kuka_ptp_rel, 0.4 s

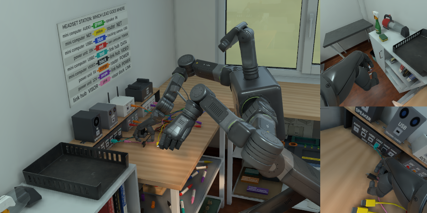R joints 105 43 -119 111 -138 58 -74, 540 -166 21, 4 16 -99, 97 -24 0, 17, tips 17 24 107, 17 69 108, 7 43 74, -10 40 66, -22 39 60. L joints 138 81 -101 140 -108 100 -61, 401 335 268, 35 -22 -91, -53 -85 0, 7, tips 17 -31 107, 18 -62 108, 6 -43 74, -10 -40 66, -22 -39 60. Torso joints 190. Base. Camera 331 1512 907, 6 -92 -38, -100 -5 -6

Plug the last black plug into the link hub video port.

R: PTP_REL {A1 -2.29, A2 -0.52, A3 -0.26, A4 -0.67, A5 -2.62, A6 -0.37, A7 1.58}
R: GRIP(16.7)
